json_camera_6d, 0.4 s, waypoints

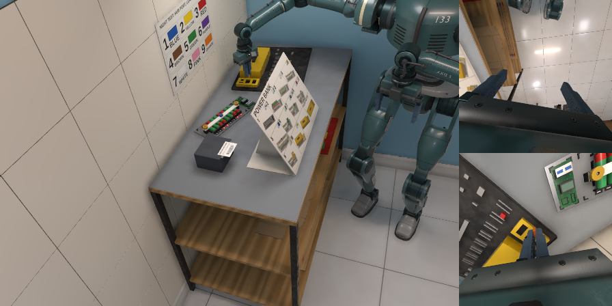R 85 -371 1777, 13 72 68, -78 50 -38, 5. L 546 -133 1253, 13 72 68, 74 38 -55, 110. Base. Camera 1044, -13 -72 -68
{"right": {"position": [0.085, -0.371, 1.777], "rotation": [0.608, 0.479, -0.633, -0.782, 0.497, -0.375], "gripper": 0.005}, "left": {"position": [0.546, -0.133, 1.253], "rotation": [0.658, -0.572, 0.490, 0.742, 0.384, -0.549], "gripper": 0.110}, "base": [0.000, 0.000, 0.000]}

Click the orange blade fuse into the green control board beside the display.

{"right": {"position": [0.034, -0.287, 1.733], "rotation": [0.723, 0.397, -0.566, -0.679, 0.563, -0.471], "gripper": 0.000}, "left": {"position": [0.546, -0.133, 1.252], "rotation": [0.658, -0.573, 0.489, 0.742, 0.384, -0.549], "gripper": 0.110}, "base": [0.000, 0.000, 0.000]}
